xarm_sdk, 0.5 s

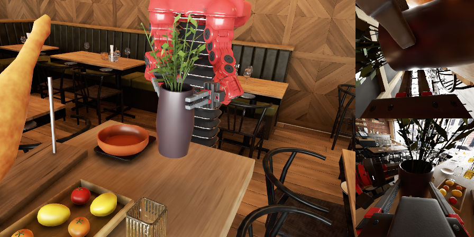R 776 251 277, 71 65 -27, 68 -74 0, 74. L 837 339 279, 98 -21 0, 2 9 -100, 11. Camera 1534 625 533, -84 -39 -38, -44 90 6
right.set_servo_cartesian([775.8, 250.8, 276.6, -179.7, -74.4, 42.2])
right.set_gripper_position(788)
left.set_servo_cartesian([837.4, 339.0, 278.5, -90.2, 5.1, -102.4])
left.set_gripper_position(113)

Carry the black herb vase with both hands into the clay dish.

right.set_servo_cartesian([763.3, 228.4, 281.9, -180.6, -75.1, 45.0])
right.set_gripper_position(744)
left.set_servo_cartesian([831.6, 285.7, 282.7, -90.2, 5.6, -105.0])
left.set_gripper_position(124)
